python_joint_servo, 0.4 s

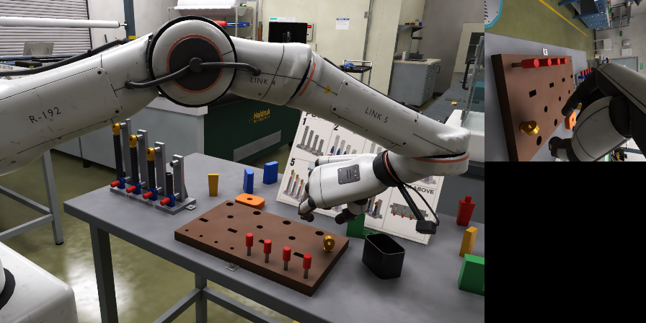R joints 43 62 52 -95 -121 39, 655 -298 84, 56 33 -76, -49 87 1, 25, tips 21 34 176, 21 99 178, 9 61 105, -14 57 93, -30 56 85. Torso joints 575. Base. Camera -53 -539 462, 79 51 -33, 55 -83 2
arm.servo_j([0.745, 1.086, 0.910, -1.665, -2.112, 0.673])
arm.gripper.move(0.025)
arm.move_thumb(0.021, 0.034, 0.176)
arm.move_index(0.021, 0.099, 0.178)
arm.move_middle(0.009, 0.061, 0.105)
arm.move_ring(-0.014, 0.057, 0.093)
arm.move_little(-0.030, 0.056, 0.085)
torso.move(0.575)
base.move(0.000, 0.000, 0.000)

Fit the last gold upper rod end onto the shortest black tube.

arm.servo_j([0.756, 1.144, 0.813, -1.645, -2.158, 0.712])
arm.move_middle(0.009, 0.061, 0.106)
